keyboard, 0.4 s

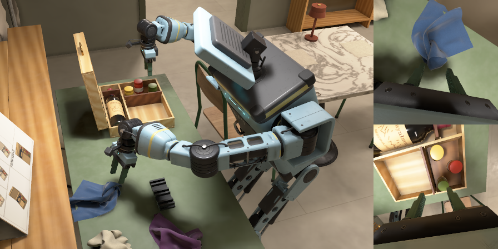R -146 1004 1665, 0 100 -1, -30 1 96, 54. L -224 1127 1094, -27 94 -20, -59 0 81, 53. Base. Camera 1192, 2 62 78, 100 -3 0

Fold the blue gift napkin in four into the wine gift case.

L> d1 f25 w3 q3 x3
